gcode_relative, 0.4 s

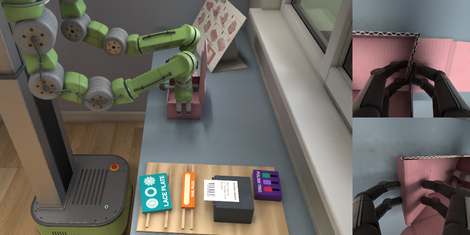R 515 -30 794, 2 30 -95, 1 95 30, 38, tips 18 -27 131, 18 27 131, -18 26 130, -18 -26 131. L 520 159 756, -5 -1 -100, 2 100 -1, 0, tips 18 1 143, 18 -13 144, -18 -7 139, -18 7 139. Base. Camera 501 -1108 1623, -1 77 -64, 100 1 0

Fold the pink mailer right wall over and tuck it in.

T1 G91 G1 X13.8 Y-6.8 Z-19.0 A-10.6 B-16.1 C-0.5 S27.9
T1 M100 (thumb) 0.0 3.4 -1.9
T1 M100 (index) 0.0 -2.5 -1.5
T1 M100 (middle) 0.0 -2.6 -1.4
T1 M100 (ring) 0.0 2.7 -1.3
T2 G91 G1 X-0.4 Y0.0 Z0.2
